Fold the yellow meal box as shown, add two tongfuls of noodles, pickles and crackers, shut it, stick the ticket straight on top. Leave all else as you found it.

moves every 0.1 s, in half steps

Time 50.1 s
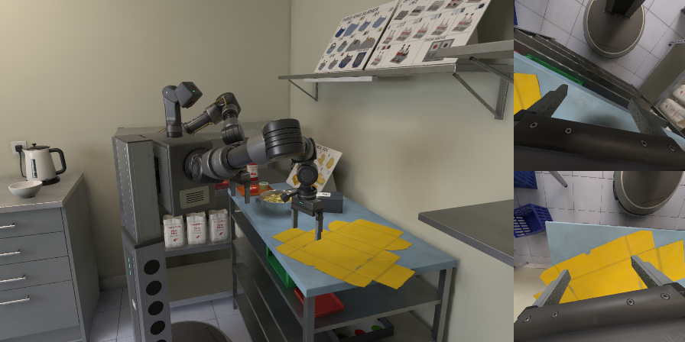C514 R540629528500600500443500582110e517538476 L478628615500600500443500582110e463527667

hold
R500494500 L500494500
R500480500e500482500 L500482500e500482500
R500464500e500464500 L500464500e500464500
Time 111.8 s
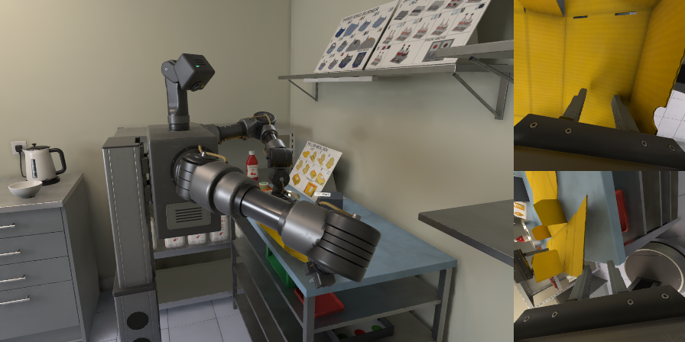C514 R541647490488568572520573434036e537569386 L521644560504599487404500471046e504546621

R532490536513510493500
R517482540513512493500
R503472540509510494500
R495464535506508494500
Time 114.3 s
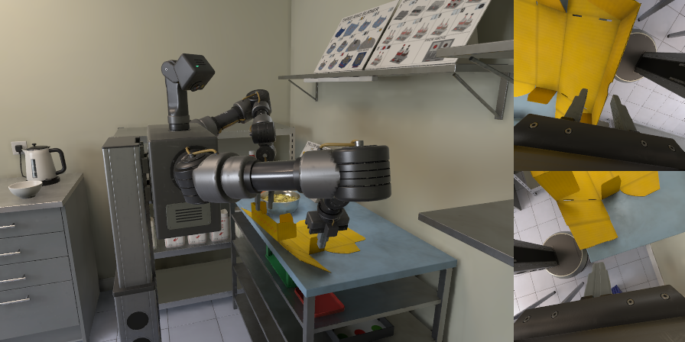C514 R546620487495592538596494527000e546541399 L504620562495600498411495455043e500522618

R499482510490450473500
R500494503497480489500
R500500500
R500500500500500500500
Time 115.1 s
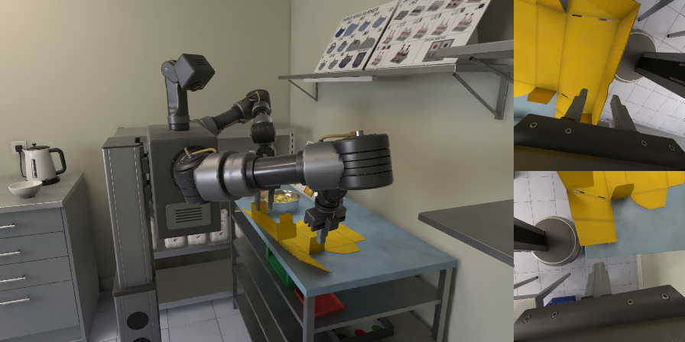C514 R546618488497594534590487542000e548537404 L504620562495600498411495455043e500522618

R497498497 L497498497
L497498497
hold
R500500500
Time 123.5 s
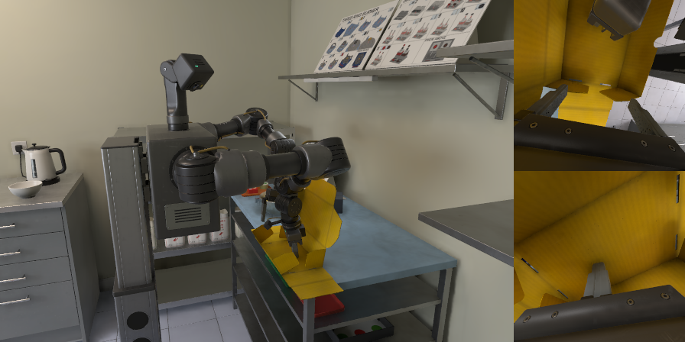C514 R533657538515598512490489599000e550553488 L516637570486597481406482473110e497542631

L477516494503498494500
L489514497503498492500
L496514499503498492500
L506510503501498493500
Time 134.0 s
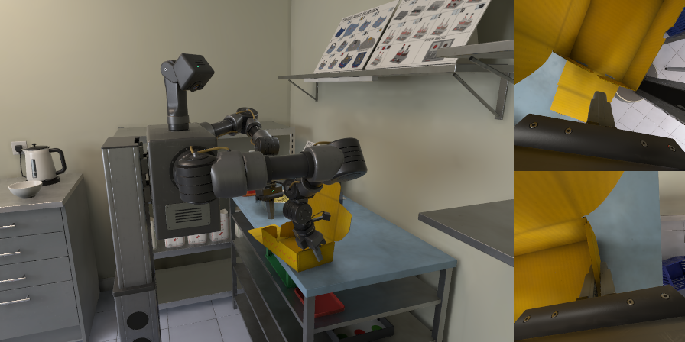C514 R552652524539590521550499413006e557551471 L511636579507598484426494433000e485542642

R499534499 L453506560486414511500
R499542496 L453520569483416514500
R501546496 L450540580480418517500
R501544496 L450556589477418520500e365550563
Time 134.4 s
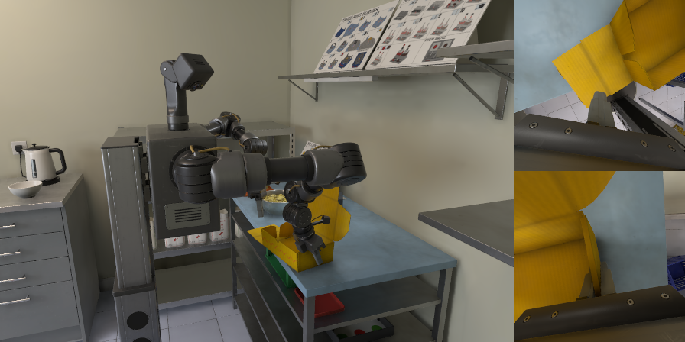C514 R551655524538590521550499413007e557554471 L499641595510597476484478404000e464548656

R501538496 L451562590474420522500e365548548
L456558586476426521500e375538536
L474536556486454514500e424522516
R506534497 L491516523494480506500
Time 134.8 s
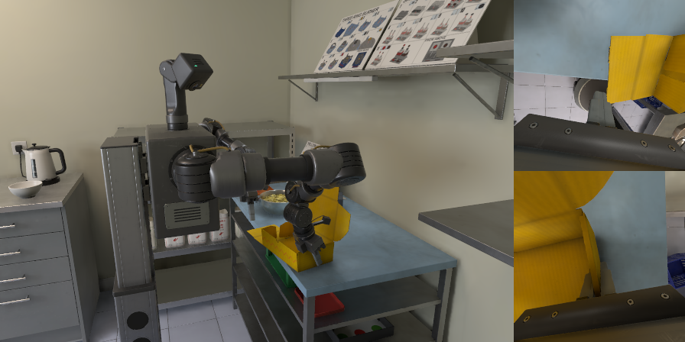C514 R551655523536591520550499413006e557555471 L491651609510594467527466410000e441556663

hold
L507500499
hold
hold
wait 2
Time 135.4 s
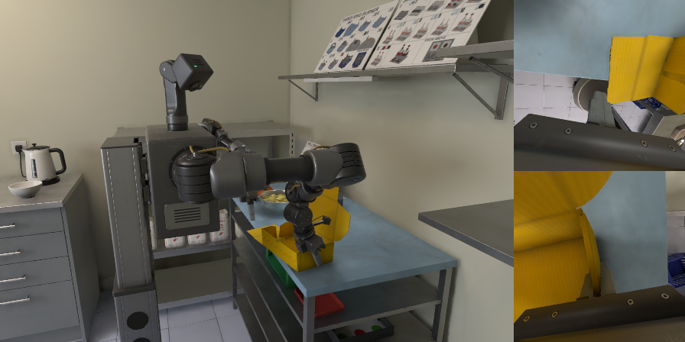C514 R551656523536591520550499413006e557555471 L491651609511594467528465411000e440556664

L509500497
hold
L507502499
hold
hold
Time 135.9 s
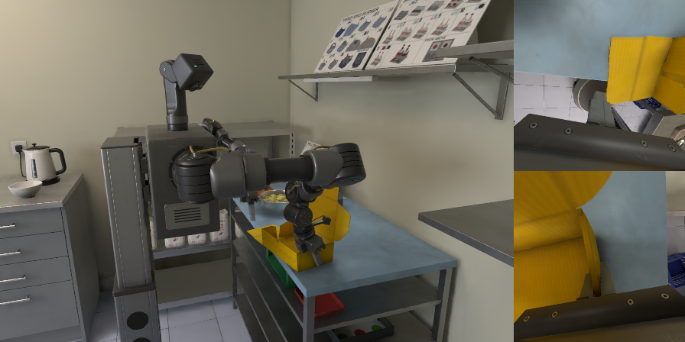C514 R551656523536591519550499413006e557555471 L492651609511594467528465411000e441556663

hold
R504516499501500496500
R499504499500502500500
R485502487501512499500
R466500471500524497500e490500538
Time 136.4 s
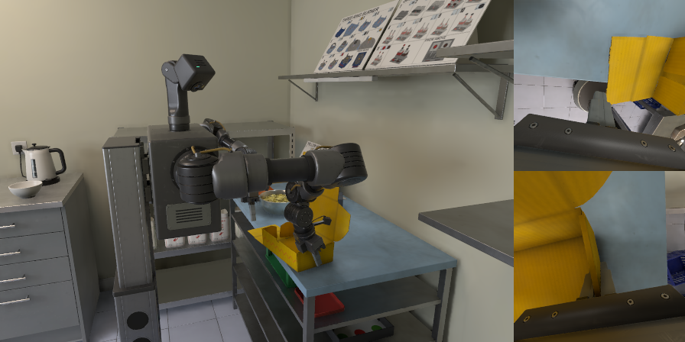C514 R550656522535592518547499412006e557554472 L493651609511594467528465411000e441556663

R454500461500530497500e484500547
R456500464500528497500e484498549
R475502477500518497500e490502535
R490502490
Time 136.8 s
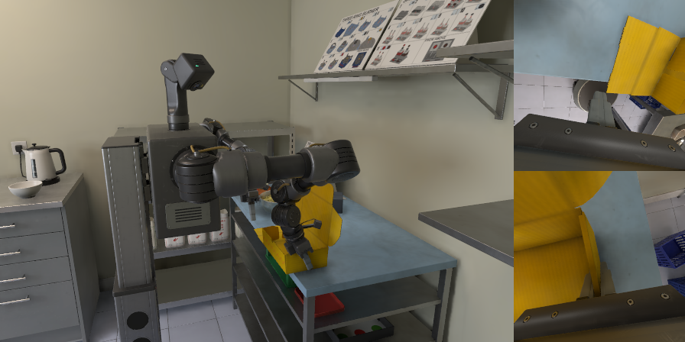C514 R542655516538592512531499405006e554554480 L492651609511594467528465411000e441556663

L501502499501500501500
hold
hold
R501502499499500499518
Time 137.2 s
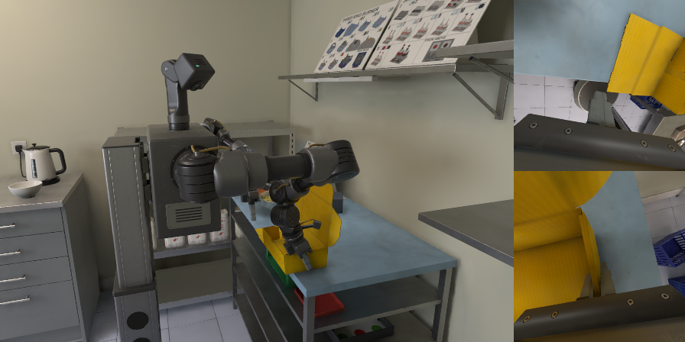C514 R542656516539591511530499405006e554554480 L492651609510594468528466410000e441556663

hold
hold
hold
hold
hold
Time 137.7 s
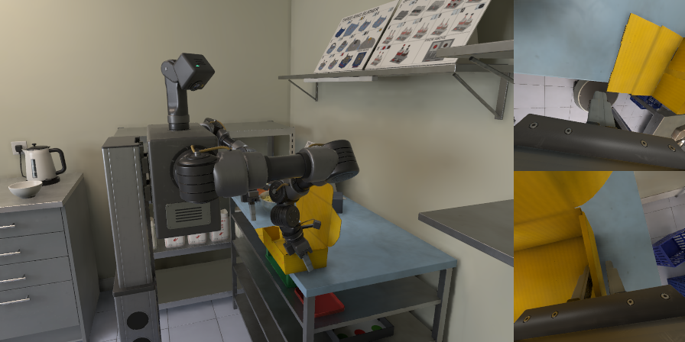C514 R542655516539591511530499405024e554554480 L492651609510594468528466410000e441556663

R507498501500500497500
R517488506501502493500
R514470506
R497446500501500496500e490446515
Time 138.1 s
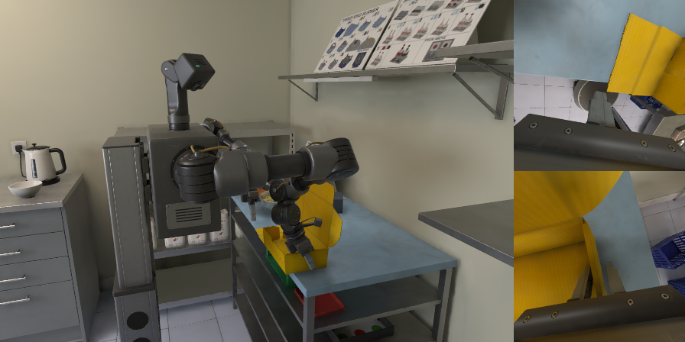C514 R544653516542590511529498404024e553552481 L492651609510594468528466410000e441556663

R476422496e476406532
R463406494e464388538
R459420524499500504500
R460460573497502514500
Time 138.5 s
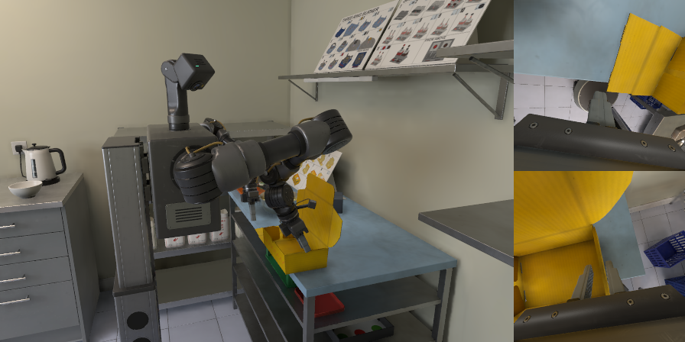C514 R538636517542590512529499404024e548533487 L492651609510594468528466410000e441556663

R475518597497502517540
R501574583498500513500
R515602550e503590525 L504520496497500497500
R515598521 L507550484496498490500
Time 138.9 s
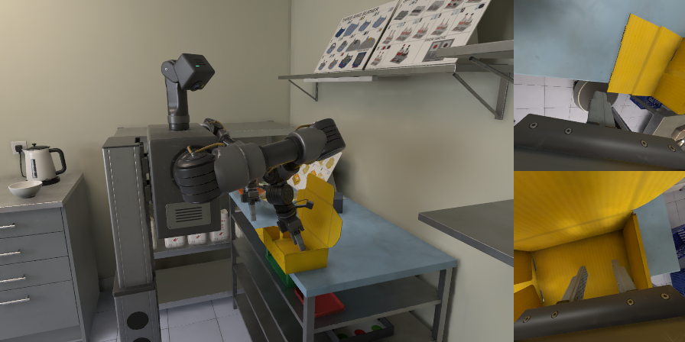C514 R536647533534594510529499404052e546543494 L493652609511594467528465411000e441557663

R510572504 L509574477496496487500
R504546499e507550496 L509584477496496484500
R501526499e509538492 L511568477493496484500
R500522500e507536490 L510536473489498489500
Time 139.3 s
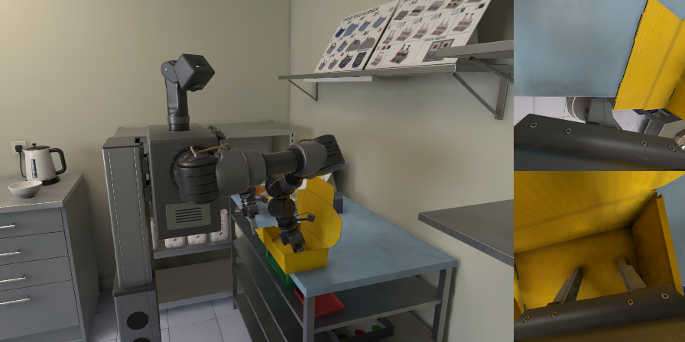C514 R538657534534593510529500404064e547553494 L494666605519592465527461412000e443567662

R501524499e506534492 L509502475483500491500
R501526499 L509482483477500491500
L507472487475500491500
L509466483475500491500
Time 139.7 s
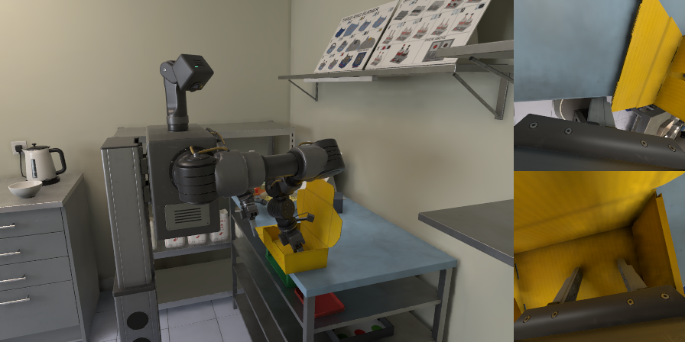C514 R538657534535593511529500404064e548555493 L496665600526584452524446419000e438568663

L511468477476502496500
L512474475476506501500
L512482472480508506500e527496496
L510492470489510508500e537496495
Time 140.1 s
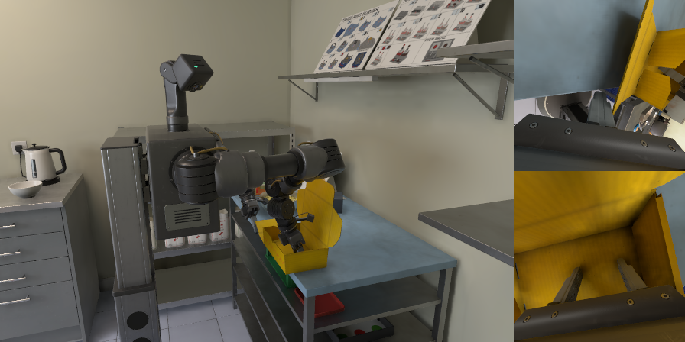C514 R538657534535593511529500404064e548555493 L497659595524575438521434428000e438568663

L513500465497508508500
L516506453
L520496455497502503500
L519478470493500499500
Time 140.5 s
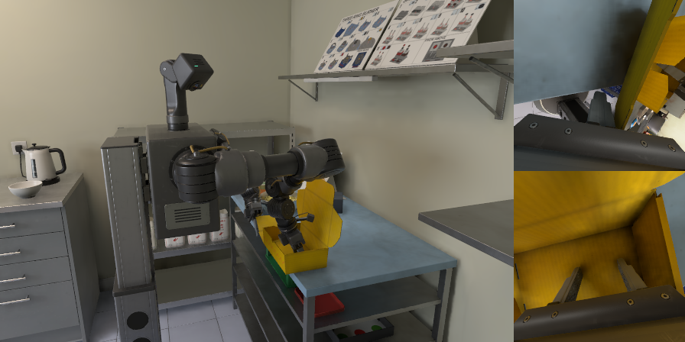C514 R538657534535593511529500404064e548555493 L499659588519575436521433429000e446569661

L527460485492498497500
L541454490494498497500
L561454491497496494540
R499526499 L576464492497492491540
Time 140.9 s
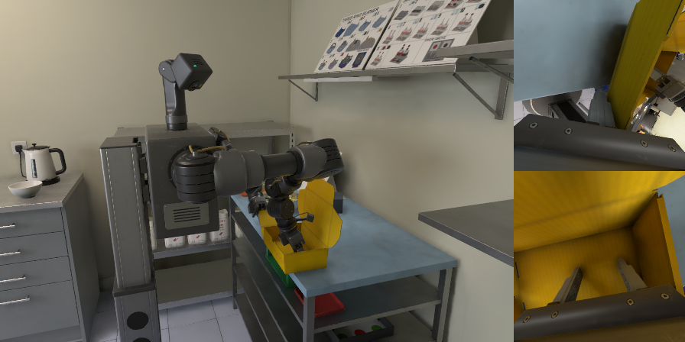C514 R538657534536593511528500404064e548555493 L506650584523571433520429432000e447567661

L572474493496490490540
L565484498494490489540e520502494
L557488495494490489540e517506494
L548488483494488489540e513508496
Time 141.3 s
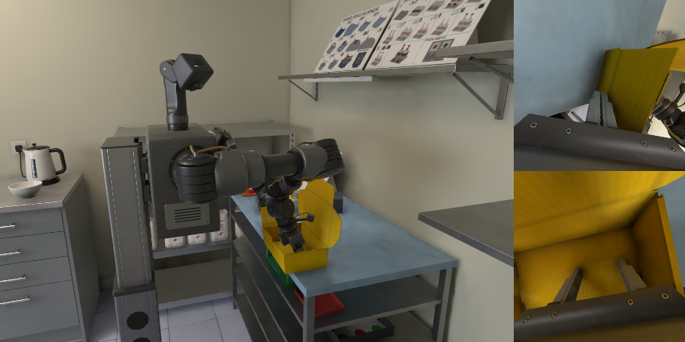C514 R538657534536593511528500404064e548555493 L519646582532567433519426436009e452567660

L538478473494488489535
L526468469497490491500
L514468475500494494500
L506482486
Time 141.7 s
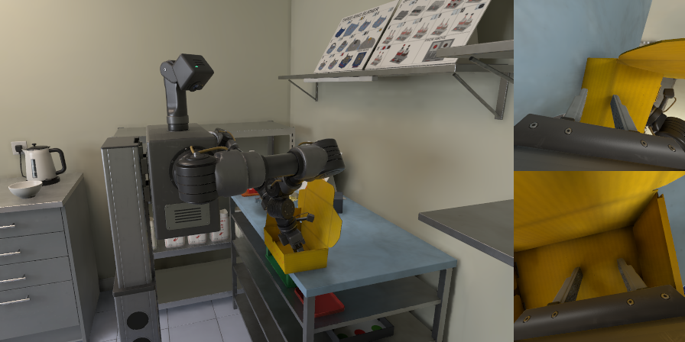C514 R538657534535593511528500404064e548555493 L524641577541563434519424438043e454568660

hold
L504502499
hold
L507502496503498500503
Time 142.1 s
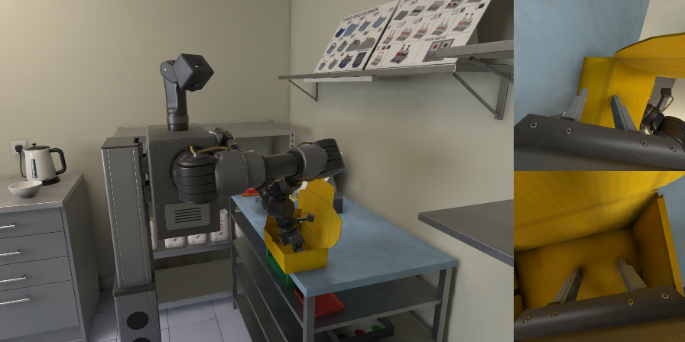C514 R538657534535593511528500404064e548555493 L524640576541563434518424438043e454568660

L516504476516492499500
L527506456534488497500
L524510459557488503497
L516516476573490509495e672424409
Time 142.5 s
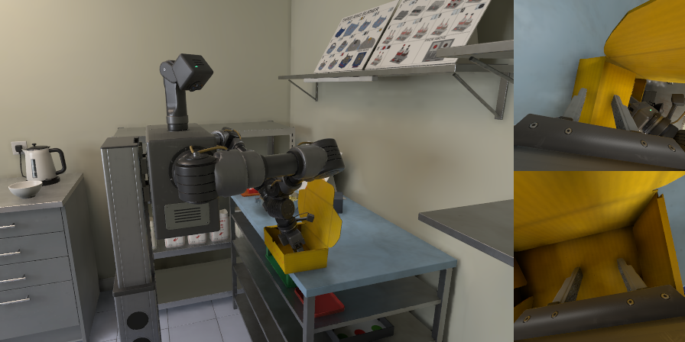C514 R538657534536593511528500404064e548555493 L527641570545575452523438425045e467565654

L509518492582492509500e699398360
L508520500581494508490e697414318
L508526506569496508500e657454317
L508540509557498509484
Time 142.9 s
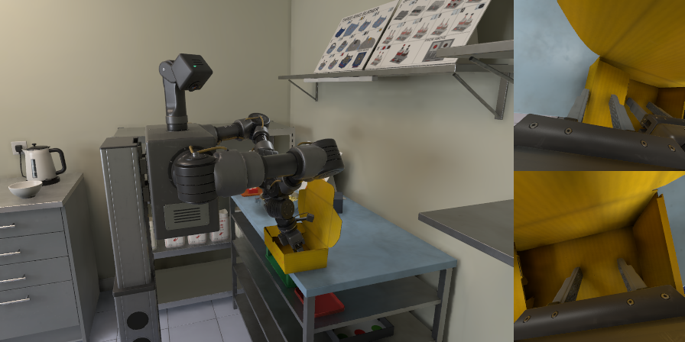C514 R538657534536593511528500404064e548556493 L527641569544590498528484406037e502547625

L508554514535500507500
L506566520520500506477
R508506506499500501500 L511506506499500501500
hold
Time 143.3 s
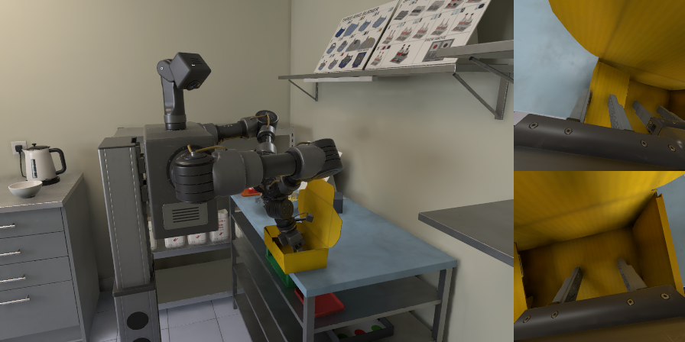C514 R538657534537592511529500404064e547556494 L527640569545589508529494404033e508545615

L510508504499500504510
L501512501501500501507
hold
L503510503
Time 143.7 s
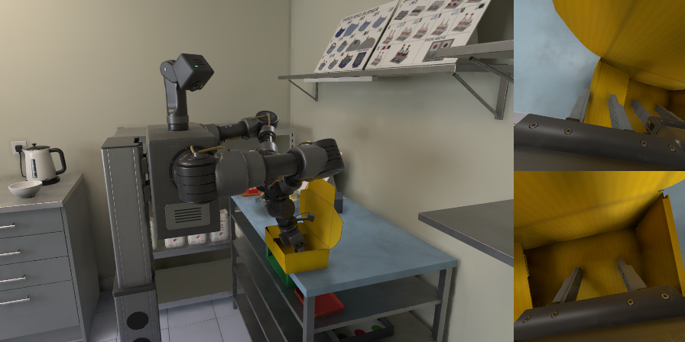C514 R538657535536592511529500404064e547555493 L528641569544590507529493404034e508545615

hold
hold
hold
R501518499 L501496501501500501513
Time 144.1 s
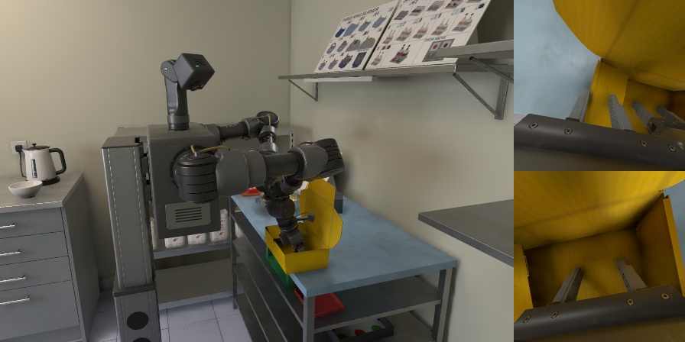C514 R538657535536593511529500404064e548555493 L528641570544590507529494404034e508545615

R501530499 L501492501497500500500
R501532499 L501494504479502498500
L501502507456506498503
L506512509438506497500
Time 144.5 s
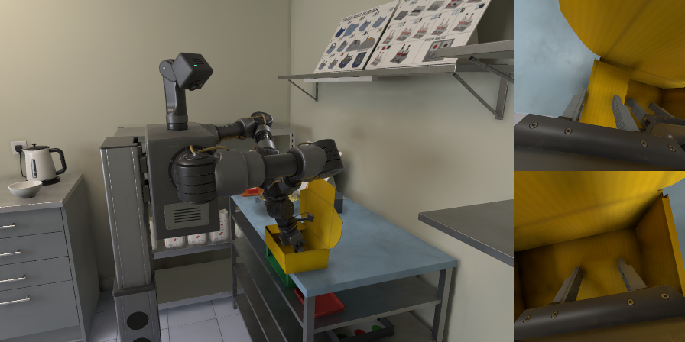C514 R538657535538592511529500404064e547556494 L528639569544590494527481406048e498549629

L510516504428506492500e319612658
L513512502438506491500e349590604
L514508497469504494500
L514508492503500500496
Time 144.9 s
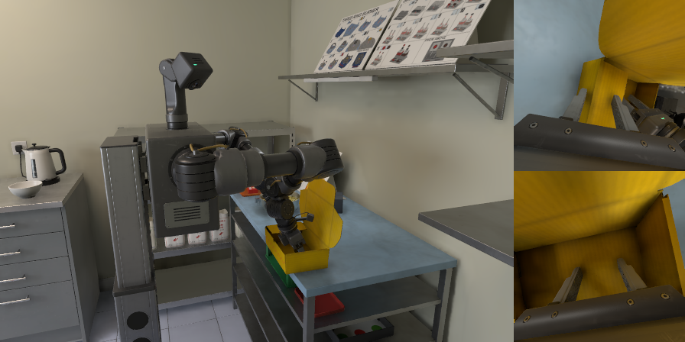C514 R538657535538592511529500404064e548556493 L529642570546580461522447418046e473565651

L513514490528498503500
L510518493545496506495
L509524494557496509496
L510522499557498509500
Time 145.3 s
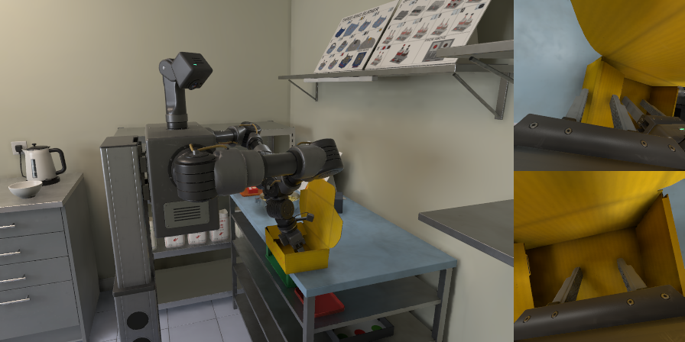C514 R538657535538592511529500404064e547556494 L529643569544589485526472408040e493556636

L511520500535500505500
hold
hold
hold
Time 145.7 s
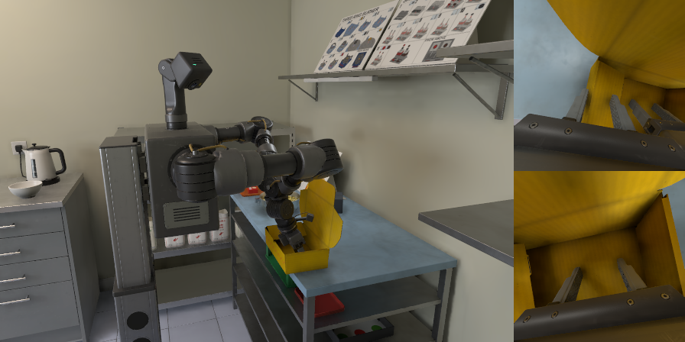C514 R538657535538592511529500404064e547556494 L529643569543590498526486405040e502552625

hold
hold
L506512500479500498506e457528559
L504502501456500495500e397552618
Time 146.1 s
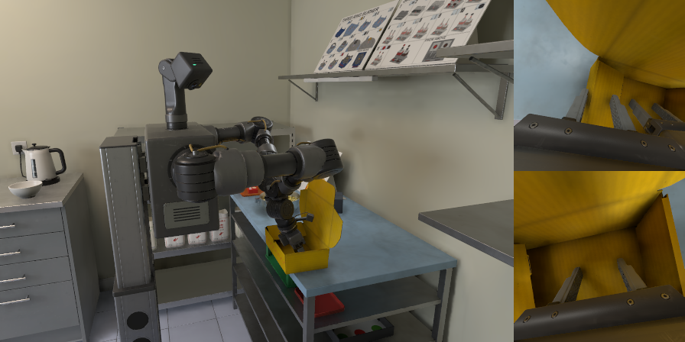C514 R538657535538592511529500404064e547556494 L530643569543590498526486404040e500553628

L501494507438502494500
L500484511432506494500
L500484514441506494500
L503488514452508497500
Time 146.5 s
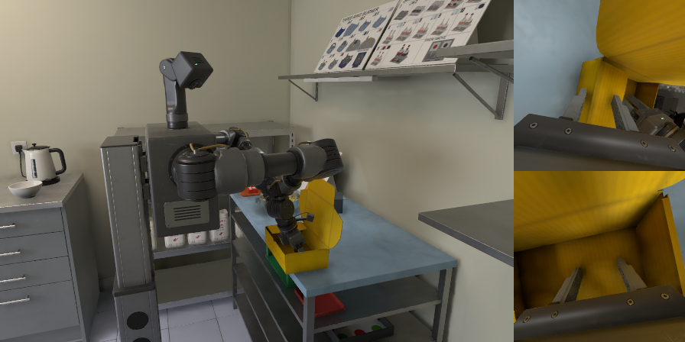C514 R538657535538592511529500404064e547556493 L529641570545578457522444420046e470566652

L506496509470506498500
R503532500 L506500506
hold
hold
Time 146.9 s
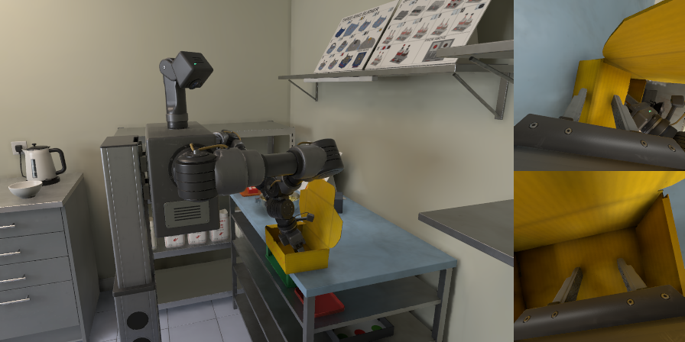C514 R538657535537592511529500404064e547556494 L529640571545572447520434428046e463569656

hold
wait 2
R501532499
L506506503
L504506504
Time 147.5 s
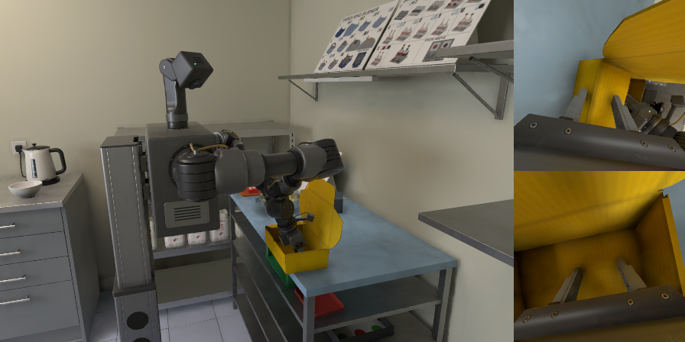C514 R538657535537592511529500404064e547556494 L529640571545572447520434428046e462569656

L504506501
hold
hold
hold
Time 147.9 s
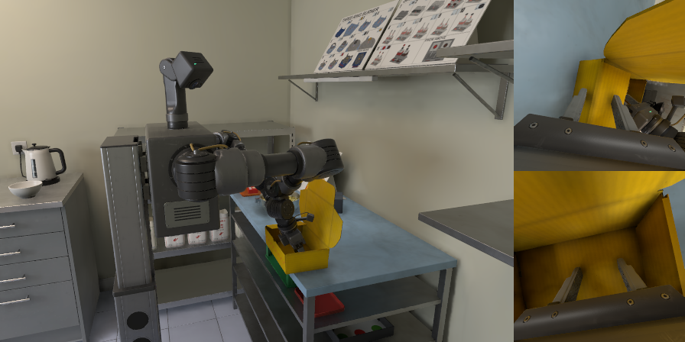C514 R538657535538592511529500404064e547556494 L528640571545572447520434428046e462569656

L504504501500500500512
hold
hold
L506502503
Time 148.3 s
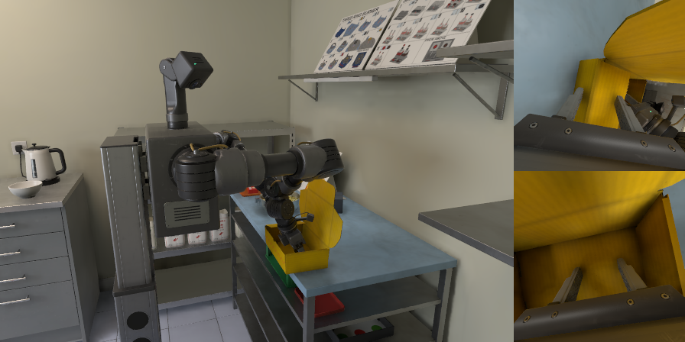C514 R538657535538592511529500404064e547556494 L528640571545572447520434428058e462569656

L507502499507500501510
L510502490517498503500e544478485
L513502482527496504500
L513500479531494503500
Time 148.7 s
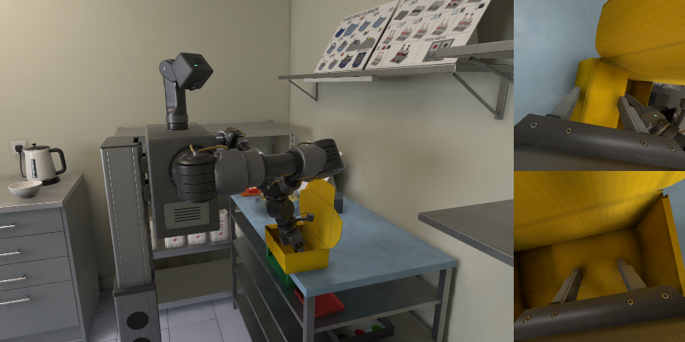C514 R538657535538592511529500404064e547556494 L530640569545579458522444420068e470566653

L511500486528496503500
L507506496520498503500
L506510503514500506494
L504512504513500504500
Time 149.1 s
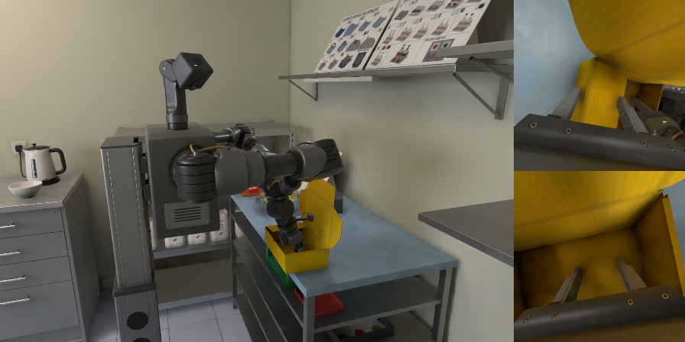C514 R538657535538592511529500404064e547556494 L530641568544585469524456413062e481561646

L506510503514500506493
L504510501517500506500
L504510501518500507496
L503512506520500506500
